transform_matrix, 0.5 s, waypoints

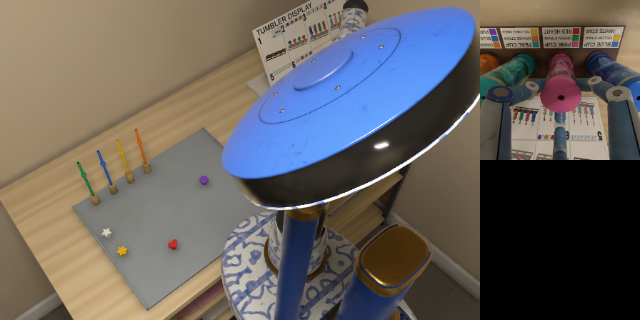R 401 -529 1025, 1 -1 -100, 51 86 0, 50, tips 0 -32 145, 29 18 145, -29 17 146. Base. Camera -295 452 2084, 48 -38 -79, -64 -77 -2
matrix: -0.862 0.506 0.011 0.401 0.506 0.862 -0.010 -0.529 -0.015 -0.003 -1.000 1.025; gripper: 0.050; thumb: 0.000 -0.032 0.145; index: 0.029 0.018 0.145; middle: -0.029 0.017 0.146
base: 0.000 0.000 0.000

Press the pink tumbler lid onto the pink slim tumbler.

matrix: -0.862 0.507 0.006 0.401 0.507 0.862 -0.002 -0.529 -0.006 0.001 -1.000 1.025; gripper: 0.055; thumb: 0.000 -0.035 0.146; index: 0.032 0.019 0.146; middle: -0.031 0.018 0.146
